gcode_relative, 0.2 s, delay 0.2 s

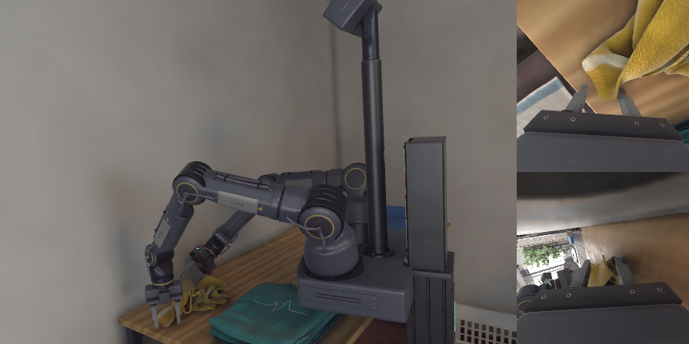R 678 -11 804, 21 85 -49, -12 -47 -87, 45. L 583 221 778, 0 0 -100, -75 -67 0, 56. Base. Camera -249 1125 1404, 46 -88 -15, -89 -45 -8

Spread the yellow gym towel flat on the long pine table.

T1 G91 G1 X0.5 Y0.8 Z0.0
